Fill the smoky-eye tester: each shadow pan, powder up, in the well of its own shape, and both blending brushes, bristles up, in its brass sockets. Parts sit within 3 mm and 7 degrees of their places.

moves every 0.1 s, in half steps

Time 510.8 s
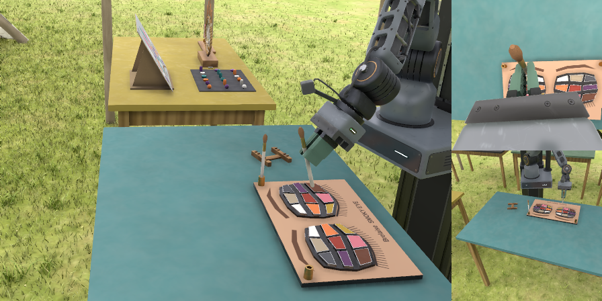C523 R546610490437575482471499596006e608522560

R508520377487504537500
R508540387491504535500
R506568412494504527500
R506586441495502518500
R503588471496500509500
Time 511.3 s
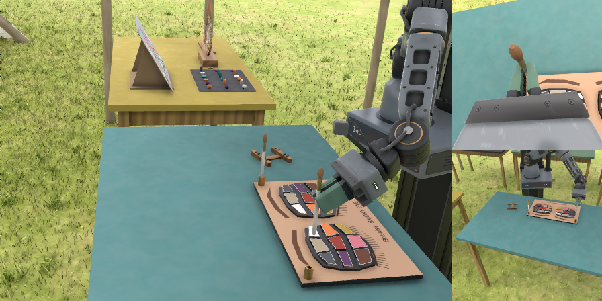C523 R548622465419555480475499597006e609544540

R499578490
R498554499499498502500
R500530500
R500510500
hold
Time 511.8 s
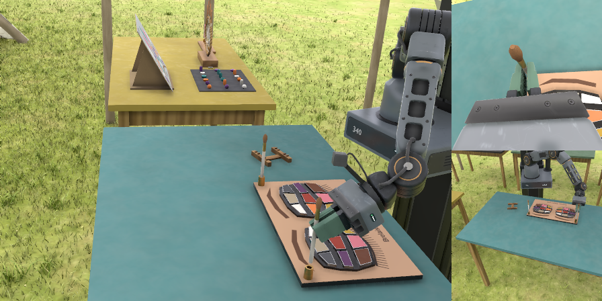C523 R548634463418553479475499597006e608552536

hold
hold
R500504500
R500508500
R500510500
R500510500
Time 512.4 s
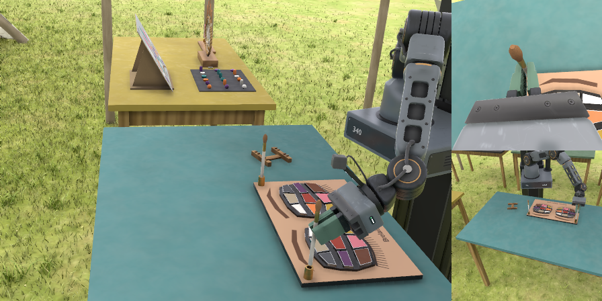C523 R548635463418554479475499597006e608553535

R499512502
R499512502
R500512500
R500510500
R500510500
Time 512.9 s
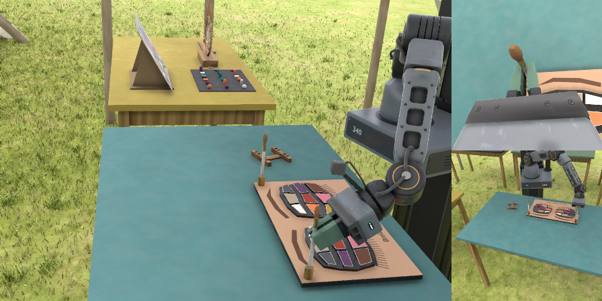C523 R548638463418554479475499597006e608555535

R500510500
R500512500
R502512501
R502512501
R500512500
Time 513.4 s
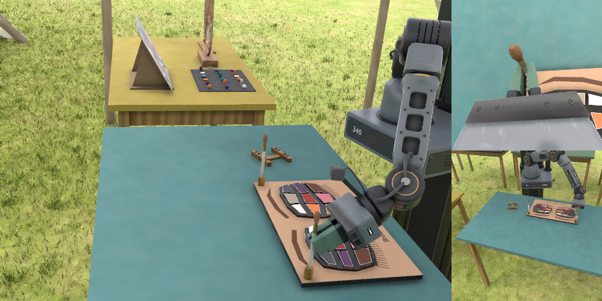C523 R548641463418553479475499597006e608557534

R500510500
hold
hold
R500500500500500500510
R500500500500500500506
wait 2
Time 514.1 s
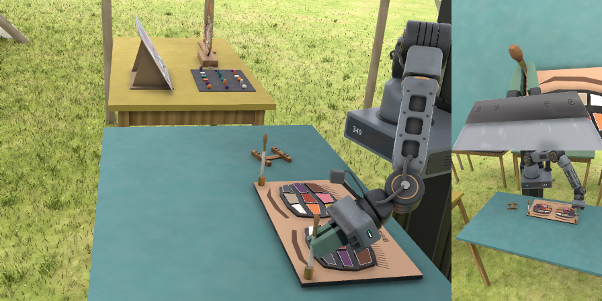C523 R548642463418553479475499597008e608558534

hold
hold
R500500500500500500516
hold
hold
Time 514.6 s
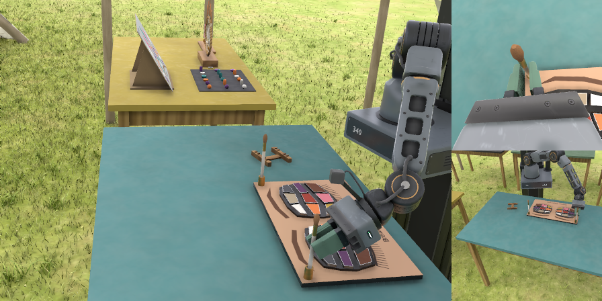C523 R548643463418553479475499597012e608558534

hold
hold
hold
hold
hold
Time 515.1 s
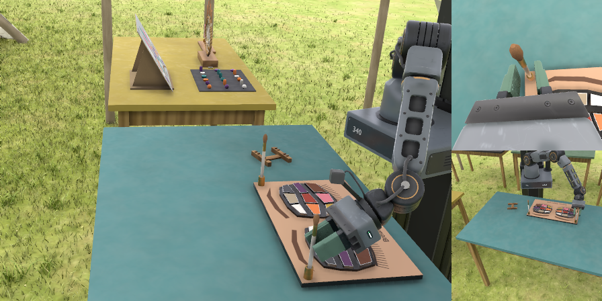C523 R548643463418553479475499597028e608558534

R505498503
R514496505500500500540
R535480509500500500540
R558462515500500500540
R579440519500500500540
